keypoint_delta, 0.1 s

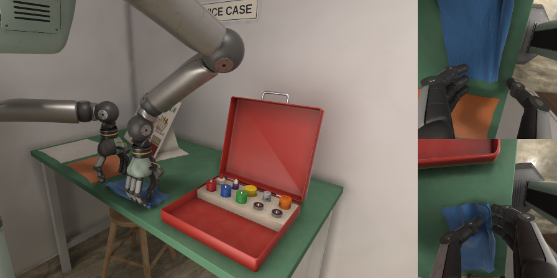R -196 446 737, 0 100 -1, -60 -1 -80, 15, tips 0 -17 145, 23 15 146, 0 16 146, -23 15 147. L -339 431 865, 0 100 1, -61 1 -80, 70, tips 0 45 145, 23 -43 146, 0 -43 147, -23 -43 146. Base. Camera 481, 1 31 95, 100 -2 0

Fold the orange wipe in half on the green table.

R500484501504499507495499494t500495500i500505500m500505500r500505500 L500489500497499496503499503t500500500i500500500m500500501r500500500 B500500500
